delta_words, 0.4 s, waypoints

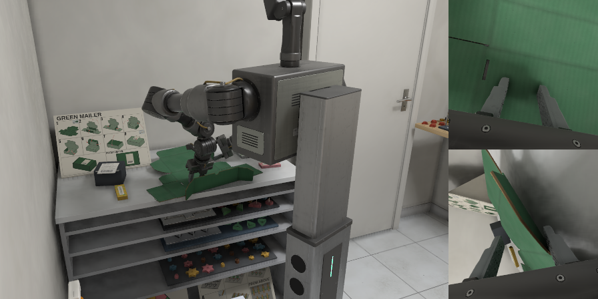R -91 678 1789, -91 41 -7, 41 91 6, 60. L -135 710 1566, -25 88 40, 85 0 53, 44. Base. Camera 728, 0 34 94, 100 1 0

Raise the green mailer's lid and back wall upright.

R up 40 near 20 tipaway 15 ccw 16 tipleft 3 close 1 L right 1 down 14 tipnear 1 open 1 B500500500
